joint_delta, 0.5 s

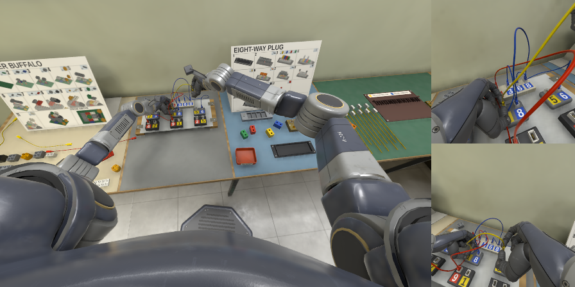R joints 0 76 -87 56 59 -37 63, 628 161 183, -2 50 -86, 98 18 9, 1, tips 19 34 107, 20 54 108, 7 45 62, -10 43 56, -22 42 51. L joints 57 52 -82 61 77 -30 10, 634 287 47, 18 -49 -85, -97 -20 -9, 0, tips 19 -35 105, 19 -56 108, 7 -45 63, -10 -43 56, -22 -42 51. Torso joints 583. Base. Camera 95 5 665, 49 5 -87, 9 -100 0

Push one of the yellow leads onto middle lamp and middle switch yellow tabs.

R500501501501501499500499t501508497i501491494m500500500r500499500l500500500 L504503490500515496499499t500494498i501505496m500501504r500501503l500502503 T499 B500500500
